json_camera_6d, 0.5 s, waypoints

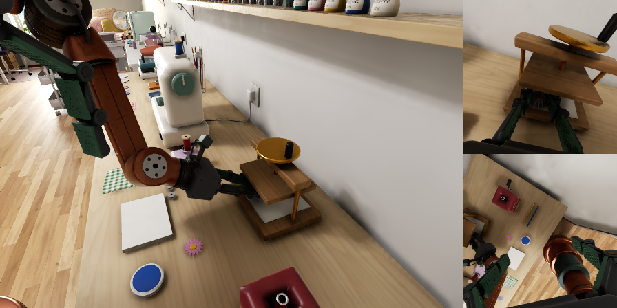R -161 38 182, 2 83 56, -40 52 -76, 138. L 51 83 631, 81 21 55, 39 51 -77, 36. Camera 475, -2 -83 -56
{"right": {"position": [-0.161, 0.038, 0.182], "rotation": [0.916, 0.205, -0.344, -0.400, 0.517, -0.757], "gripper": 0.138}, "left": {"position": [0.051, 0.083, 0.631], "rotation": [0.441, -0.836, -0.328, 0.389, 0.507, -0.769], "gripper": 0.036}}

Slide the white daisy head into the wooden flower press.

{"right": {"position": [-0.162, 0.038, 0.183], "rotation": [0.916, 0.206, -0.344, -0.400, 0.517, -0.756], "gripper": 0.138}, "left": {"position": [0.063, 0.086, 0.638], "rotation": [0.442, -0.835, -0.327, 0.388, 0.506, -0.770], "gripper": 0.044}}
